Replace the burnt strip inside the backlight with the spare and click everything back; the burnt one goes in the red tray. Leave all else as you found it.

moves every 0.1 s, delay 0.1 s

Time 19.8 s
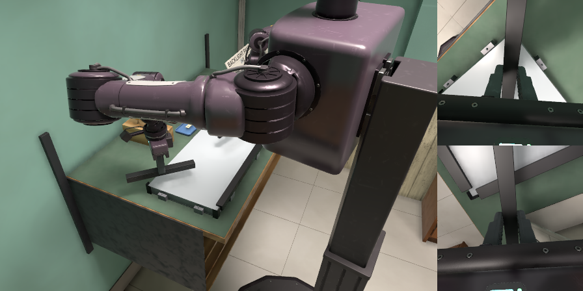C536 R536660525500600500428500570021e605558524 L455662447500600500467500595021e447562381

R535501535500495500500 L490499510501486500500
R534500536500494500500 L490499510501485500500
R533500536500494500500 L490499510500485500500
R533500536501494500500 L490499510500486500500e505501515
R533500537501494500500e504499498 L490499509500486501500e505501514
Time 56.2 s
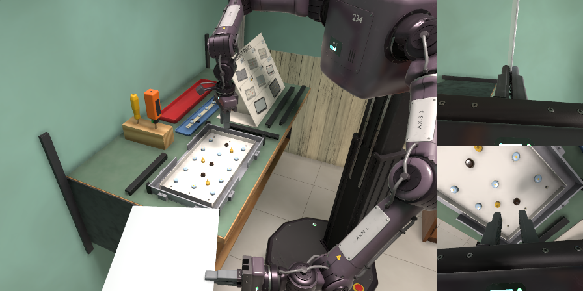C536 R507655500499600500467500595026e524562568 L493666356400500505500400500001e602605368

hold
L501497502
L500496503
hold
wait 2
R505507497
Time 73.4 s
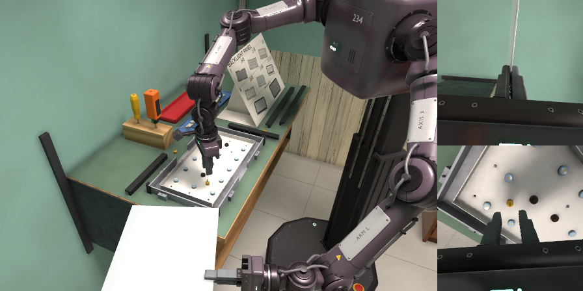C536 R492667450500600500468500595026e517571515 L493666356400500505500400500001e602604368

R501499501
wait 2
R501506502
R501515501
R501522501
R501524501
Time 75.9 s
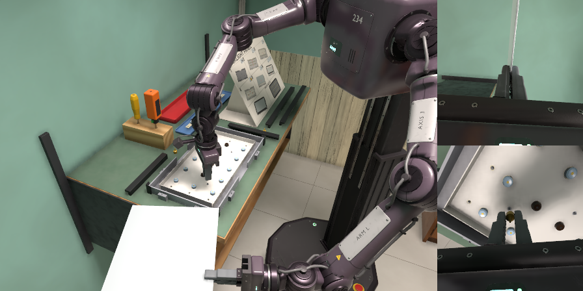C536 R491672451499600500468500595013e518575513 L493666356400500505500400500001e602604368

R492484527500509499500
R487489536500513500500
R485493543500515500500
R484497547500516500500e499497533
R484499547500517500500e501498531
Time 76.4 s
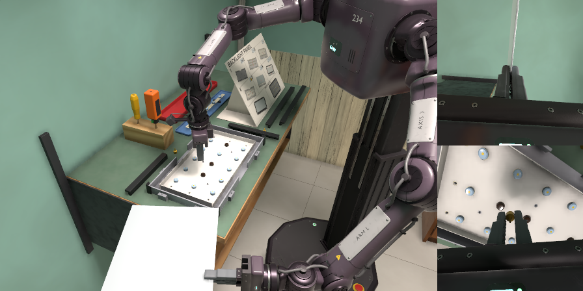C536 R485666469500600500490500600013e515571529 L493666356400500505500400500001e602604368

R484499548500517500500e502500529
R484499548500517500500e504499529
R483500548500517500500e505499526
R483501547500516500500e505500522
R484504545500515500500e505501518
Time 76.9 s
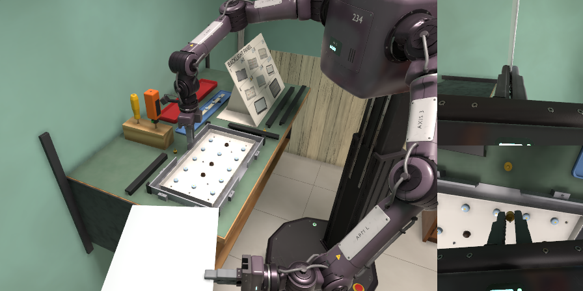C536 R476666492500600500520500598013e517570547 L493666356400500505500400500001e602604368

R486507540500514500500
R490511532500512501500
R493515523500508501500
R496521512500504500500
R500525504
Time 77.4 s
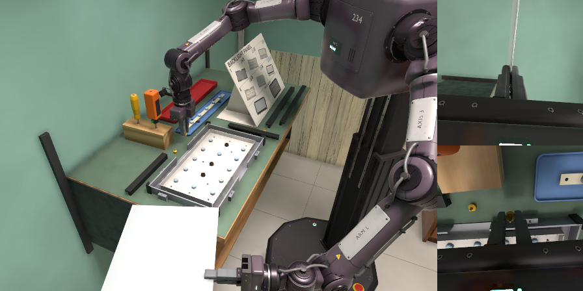C536 R468673512500600500543500590013e520572556 L493666357400500505500400500001e602604368

R501522501
R501516501
R501508500500500501500
hold
hold
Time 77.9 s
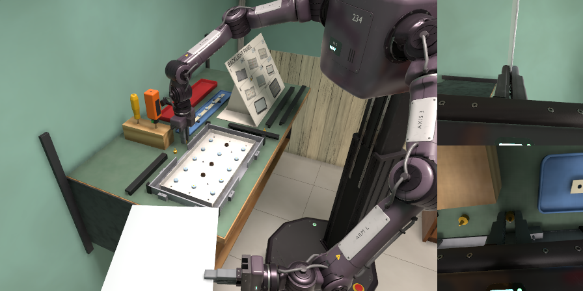C536 R468682512500600500544500590013e520577552 L493666357400500505500400500001e602604368

hold
R502499501500500500514
R502499501500500500513
hold
hold
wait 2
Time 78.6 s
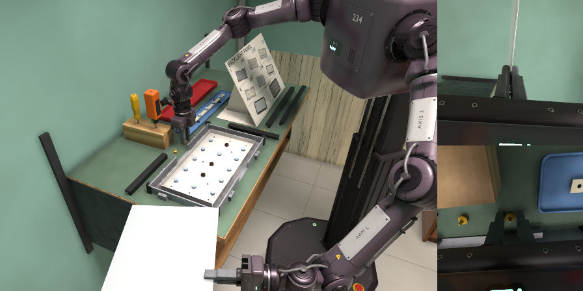C536 R468682512500600500544500590025e520577552 L493666357400500505500400500001e602604368

hold
hold
R501489501500500500490
R501476501
R501466500500499500500e498483506
R503463499500496500500e497481505
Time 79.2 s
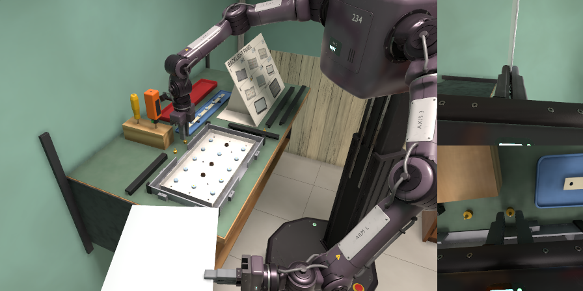C536 R468675512500600500544500590016e520575554 L493666356400500505500400500001e602604368

R503469497500492500500
R502479494500489500500
R502488493500486499500
R502493491500484499500
R503497491500483500500
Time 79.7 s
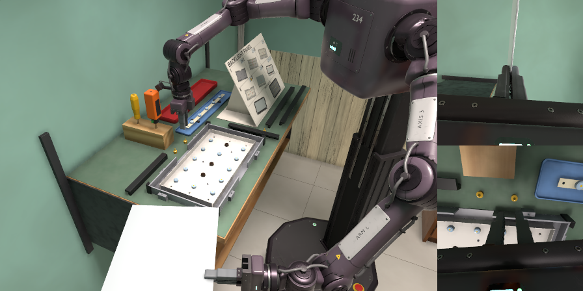C536 R468663509500600500525500597016e519568557 L493666357400500505500400500001e602604368

R504498491500482500500
R504499491500482500500
R503499491500482500500
R503500491500482500500
R503500490500482500500
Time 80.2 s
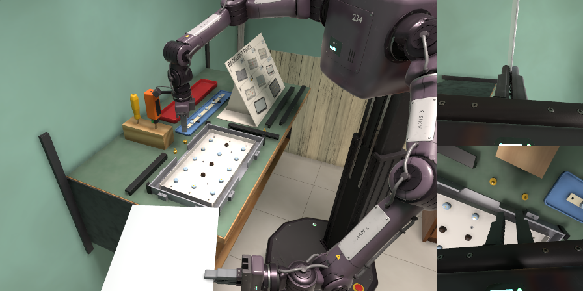C536 R469662504500600500490500600016e518566553 L493666357400500505500400500001e602604368

R503499490500482500500e497495489
R503499491499482500500e496495489
R503499491499482500500
R503499491500482500500
R503499491500482500500
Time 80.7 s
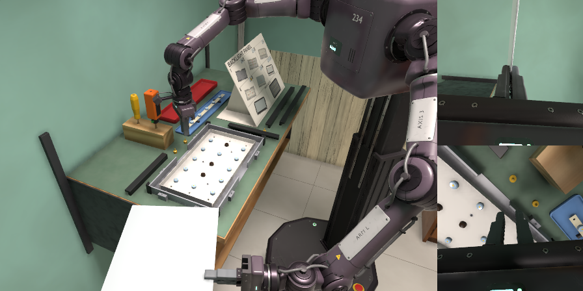C536 R470662498500600500456500590016e517564549 L493666356400500505500400500001e602604368

R503499490500482500500
R503499491500482500500
R503499491500482501500
R503500491500483501500
R503500491500482500500
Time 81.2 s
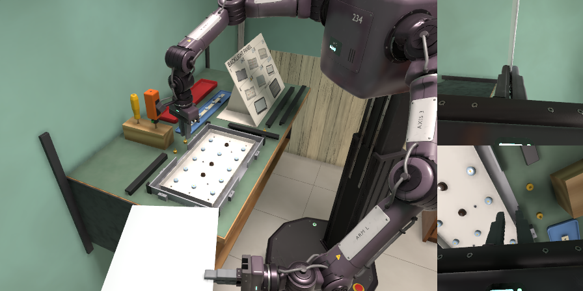C536 R471662492500600500428500569016e516563545 L493666356400500505500400500001e602604368

R503501492500482500500
R503503492500484500500
R502506494499488500500e497501487
R502508497499492500500e498500489
R502505500500496500500e499502492
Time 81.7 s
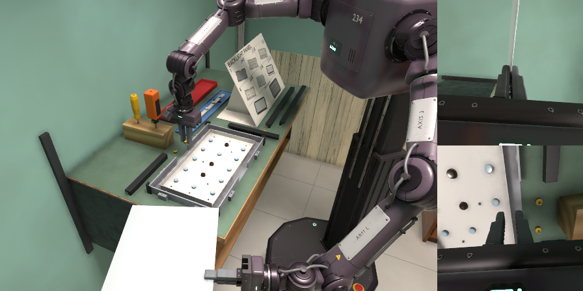C536 R472665487500600500411500546016e515563540 L493666356400500505500400500001e602604368

hold
hold
R501499501
R501501501
R501510501
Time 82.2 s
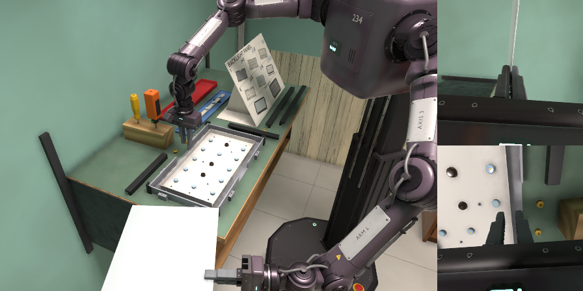C536 R472666487500600500410500544016e515563539 L493666356400500505500400500001e602604368

R501519502
R501525502
R501526501
R502522501
R501516502
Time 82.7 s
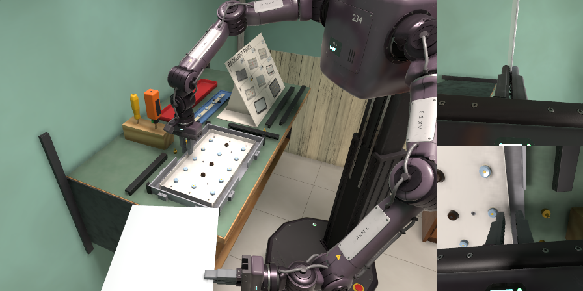C536 R472677487500600500410500544016e515569535 L493666356400500505500400500001e602604368

R501508501
R502502501
hold
R501499502500500500484
hold
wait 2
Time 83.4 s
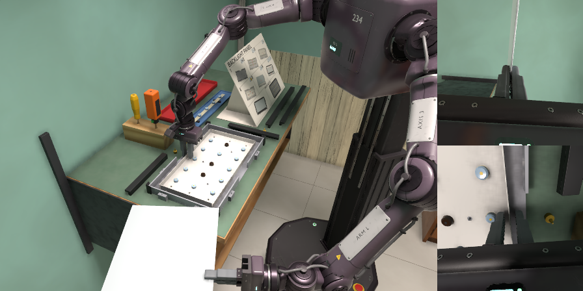C536 R472681487500600500410500544016e516572534 L493666356400500505500400500001e602604368

hold
hold
hold
hold
R501493501
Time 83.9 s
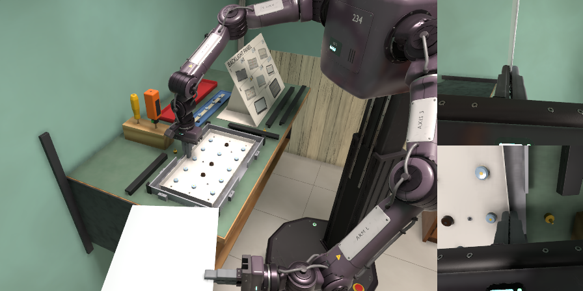C536 R472681487500600500410500544000e516572534 L493666356400500505500400500001e602604368

R501487501
R501480502
R502474502
R501466500
R500462498e499480503
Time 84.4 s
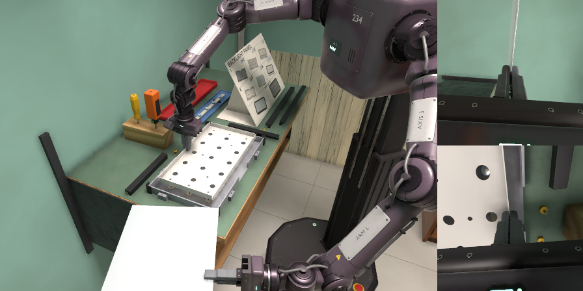C536 R472671487500600500410500544000e515568537 L493666356400500505500400500001e602604368

R497468492e499484493
R494478486e498491481
R492488483e498498474
R493494483e499500475 L501498503e495500504
R497498491 L502498512500501501500e495498503
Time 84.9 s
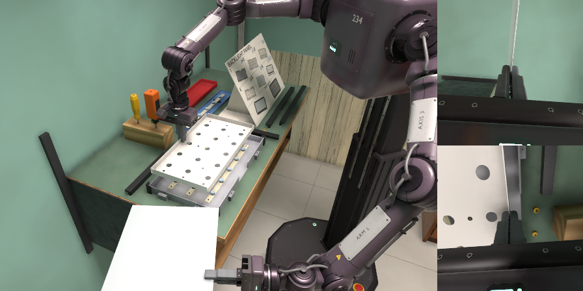C536 R469658480500600500410500544000e514560533 L493666356400500505500400500001e603604368

L503497523500504502500
L505497535500506502500
R502499502 L506497545500507501500
L506497547499507501500
L505497547499507501500
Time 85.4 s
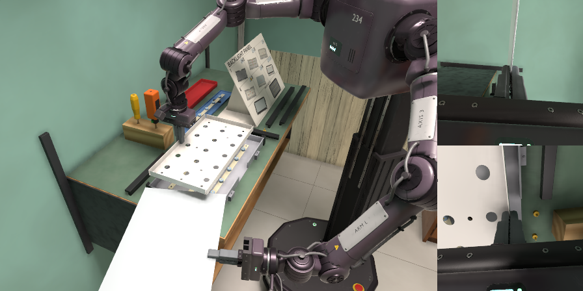C536 R468658478500600500410500544000e514560530 L494666371401500513500400500001e602603366

L505498547500507501500
R501499502499500500500 L506498548501508501500
L507498549500508501500e492501504
L506497548500508501500e490501505
L506498548501508501500
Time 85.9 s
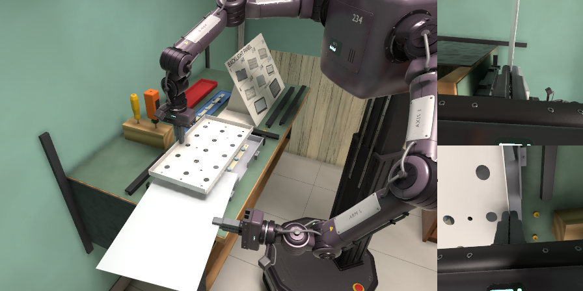C536 R468658478500600500410500544000e514560530 L497666399404500528500400501001e601602366

L507499548501507501500
L508499547500506501500
L509498547500506501500
R502499501 L512498546500505501500e491506510
L513498545501504502500
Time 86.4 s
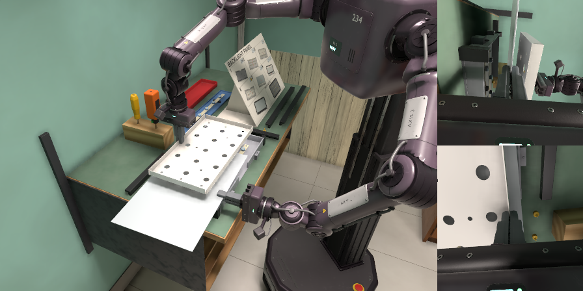C536 R468658478500600500410500544000e514560530 L501666425408500540500400501001e598604370

L515498544501503501500
L518499543501502501500
L520498541
L520498538
L516498531500501501500
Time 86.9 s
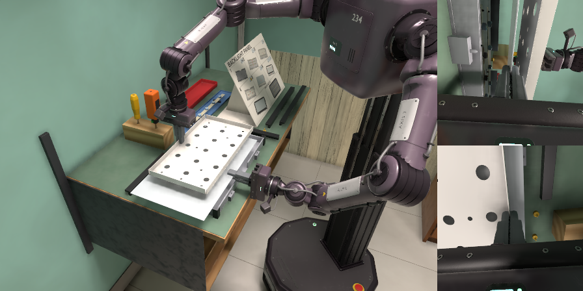C536 R468658478500600500410500544000e514560530 L510666449410499543501400500001e596609376

L511499521e496505508
L506498510
L502498503
hold
hold
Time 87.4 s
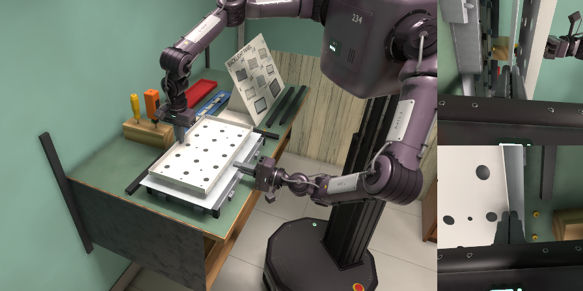C536 R468658479500600500410500544000e514560530 L514666456410500544500400500001e596612379

hold
hold
L501499500
L501499499
hold
L501499500
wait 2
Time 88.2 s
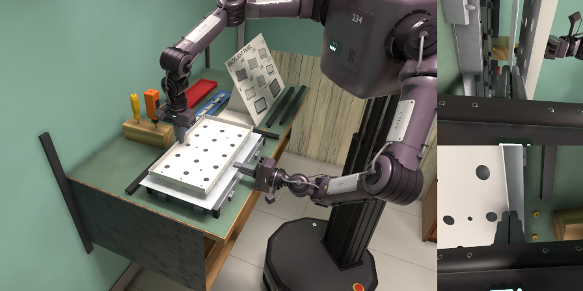C536 R468658478500600500410500544000e514560530 L514666456410500544500400500001e596612379

R502508501
R502517500
R501517500
R501512500
R502506501
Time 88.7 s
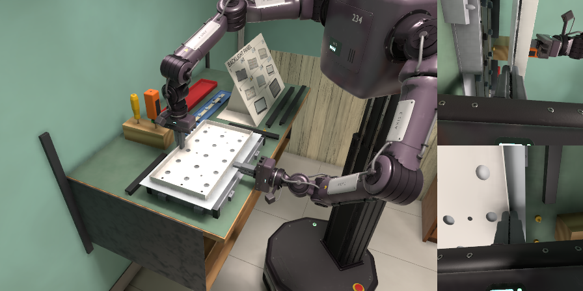C536 R468665478500600500410500544000e514564529 L514666456410500544500400500001e596612379

hold
hold
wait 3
R502500499
hold
hold
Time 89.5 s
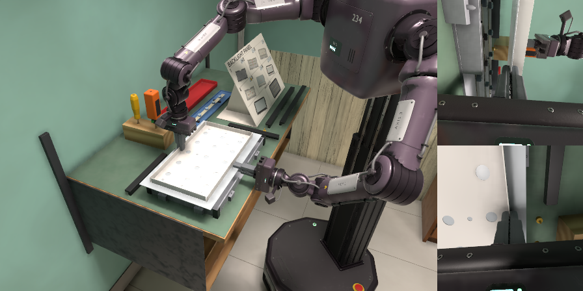C536 R468666478501600499410501544000e514565528 L514666456410500544500400501001e596612379

hold
R501499501501500501516
hold
hold
hold
hold
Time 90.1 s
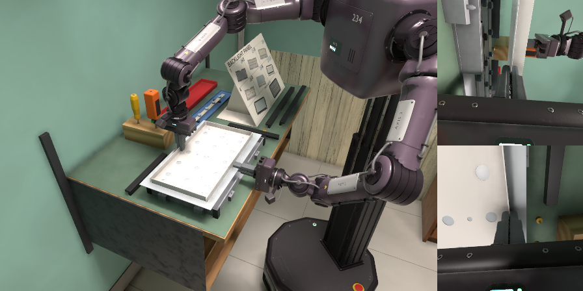C536 R468666478500600500410500544006e514565528 L514666456410500544500400500001e596612379

hold
hold
R502499500
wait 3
R502488501
R502478501499500500510
